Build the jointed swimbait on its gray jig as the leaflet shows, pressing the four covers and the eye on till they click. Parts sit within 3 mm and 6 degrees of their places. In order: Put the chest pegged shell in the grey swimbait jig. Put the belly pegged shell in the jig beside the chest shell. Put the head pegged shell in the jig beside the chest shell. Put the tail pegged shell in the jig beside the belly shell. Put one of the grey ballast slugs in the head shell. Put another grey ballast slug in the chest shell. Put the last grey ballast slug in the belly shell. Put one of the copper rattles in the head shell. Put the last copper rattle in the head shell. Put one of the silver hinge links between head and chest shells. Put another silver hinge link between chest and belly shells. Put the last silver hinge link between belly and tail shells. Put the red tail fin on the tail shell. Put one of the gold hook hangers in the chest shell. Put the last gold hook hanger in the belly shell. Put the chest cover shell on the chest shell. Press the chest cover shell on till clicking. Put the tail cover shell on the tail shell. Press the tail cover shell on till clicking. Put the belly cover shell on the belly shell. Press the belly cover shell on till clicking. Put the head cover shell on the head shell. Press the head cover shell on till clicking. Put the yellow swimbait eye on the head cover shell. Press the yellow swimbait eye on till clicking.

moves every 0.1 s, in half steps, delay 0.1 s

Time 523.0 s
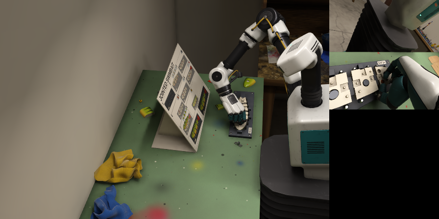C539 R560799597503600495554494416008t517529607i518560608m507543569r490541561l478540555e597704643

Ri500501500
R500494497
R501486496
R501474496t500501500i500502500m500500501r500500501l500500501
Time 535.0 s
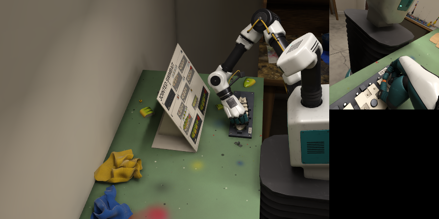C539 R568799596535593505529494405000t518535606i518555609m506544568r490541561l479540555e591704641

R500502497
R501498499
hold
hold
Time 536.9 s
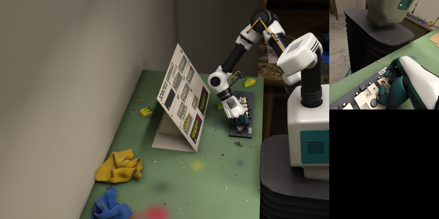C539 R568799596535594505529494405013t517526606i518564607m506543572r490541564l479539558e591703641

R494466494t500504500m500500501
R486456492r500499501
R476454488m500500501
R477464489
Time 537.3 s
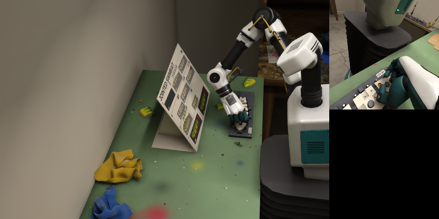C539 R566792595535594505529494405009t517530606i518563608m506543574r490540566l479539559e591698638

Rt500501500
hold
hold
hold
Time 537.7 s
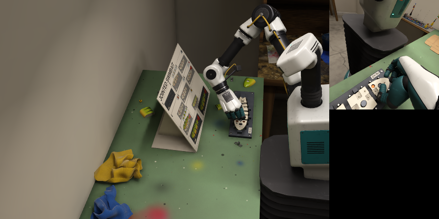C539 R563789594535593505529494405008t517531606i518563608m506543574r490540566l479539559e591696636

hold
hold
R500498500
hold
hold
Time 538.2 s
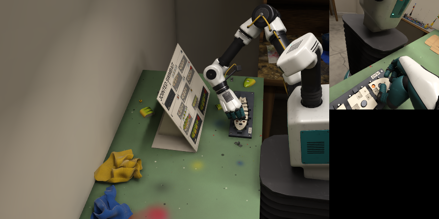C539 R563789594535593505529494405008t517531606i518563608m506543574r490540566l479539559e590696637

hold
R496488518497490503500t500497500i499503500
R491480544493480507500
R486478570490470510500
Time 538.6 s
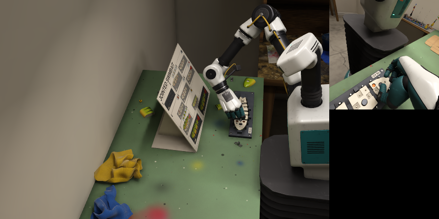C539 R562788597534594505534493406009t517530606i518565608m506543574r490540566l479539559e592697637

R488484585490464510500i500501500
R490490595490462510500
R494496599490462510500
R500502602490462507500
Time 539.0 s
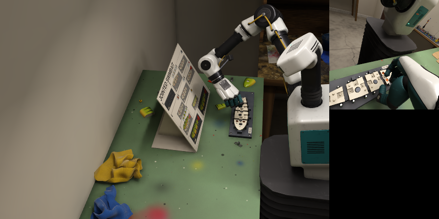C539 R559786616525597504556489418012t517528606i517566608m506543574r490540566l479539559e594700640

R502504602492462506500
R505502602493464504500
R510498603493466504500
R514494604493466504500
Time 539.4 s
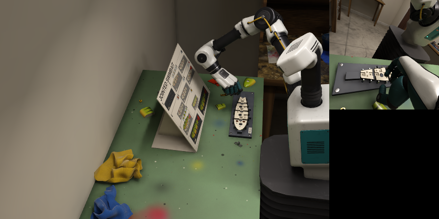C539 R560787638519598503576487436012t517528606i517566608m506543574r490540566l479539559e594704642

R514492602494466506500
R514488602496466507500
R514488599497468509500
R514492599497468509500
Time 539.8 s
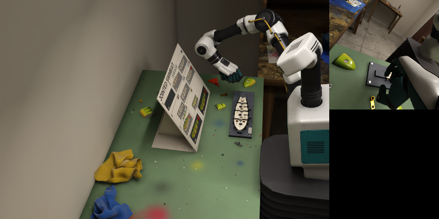C539 R562785660514599502589488457012t517528606i517566608m506543574r490540566l479539559e597707644

R515500594496466510500
R516512587496468507500
R517526577496470504500
R514540552497478503500
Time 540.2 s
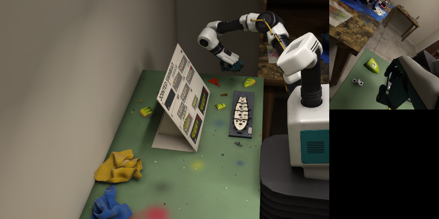C539 R565787679507600500597493478012t517528606i517566608m506543574r490540566l479539559e596711646

R509546528499488501500
R504528507
R503508500
hold
